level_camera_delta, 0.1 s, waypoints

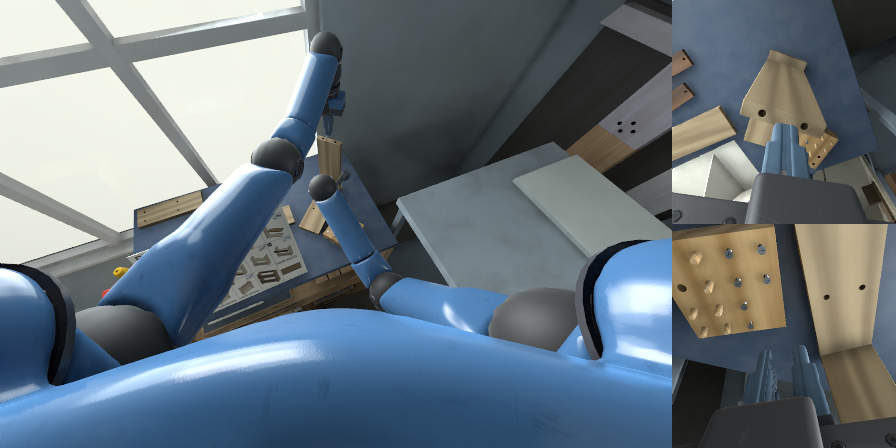R -3 698 441, 15 94 32, -89 -2 46, 18. L -23 502 615, 0 100 0, 97 0 -24, 0. Base. Head -2 62. Camera 1677, 0 88 47, 100 0 0

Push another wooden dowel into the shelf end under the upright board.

R513521450479505510500 L500501500500500500501 B500500500 E502499
